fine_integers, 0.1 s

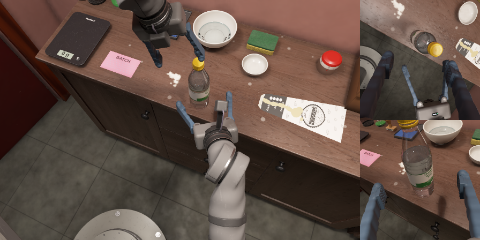R 610 -76 129, 59 66 -47, 75 -66 0, 124. L 614 4 268, 23 -8 -97, 59 -78 21, 90. Camera 303 -296 830, 29 31 -90, 62 -78 -7
61044,-7612,12882,-21680,-9835,-13080,12383,61359,440,26766,28102,9673,2910,9024

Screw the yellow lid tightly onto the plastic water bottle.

59395,-9530,14183,-21677,-9765,-13019,12383,58480,1389,27118,27082,9225,4110,9023
